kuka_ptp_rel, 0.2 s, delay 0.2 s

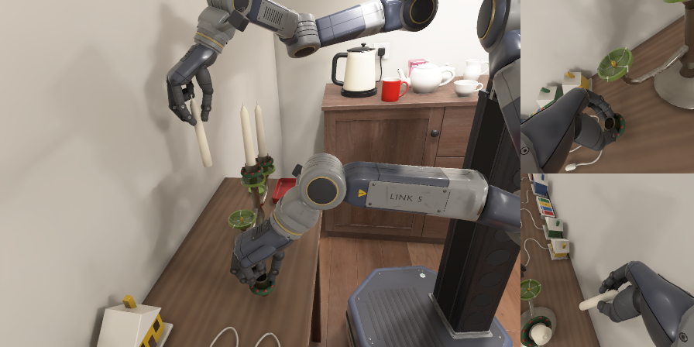R joints -9 86 -60 49 51 -75 25, 630 122 1104, 0 0 -100, 89 46 0, 11, tips 15 32 125, 24 58 125, 6 58 126, -10 41 61, -21 40 55. L joints 75 41 -82 91 36 -59 9, 518 320 848, 0 0 -100, -100 5 0, 21, tips 15 -30 124, 24 -65 125, 6 -65 125, -10 -42 56, -22 -42 51. Torso joints 618. Base. Camera 465 731 1288, 7 -88 -48, -99 -2 -11

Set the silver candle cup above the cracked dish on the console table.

R: GRIP(0.0)
L: PTP_REL {A1 0.51, A2 -1.22, A3 -0.53, A4 -0.73, A5 -1.30, A6 1.42, A7 -0.08}
L: GRIP(5.8)
